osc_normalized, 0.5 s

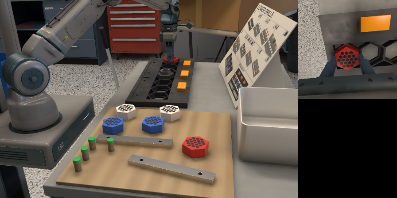R 416 547 867, 1 0 -100, 4 -100 0, 53. Camera 625 -800 1276, -21 89 -41, 98 21 -5

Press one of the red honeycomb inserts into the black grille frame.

[0.002, -0.004, -0.073, 0.000, 0.000, 0.000, 0.22]
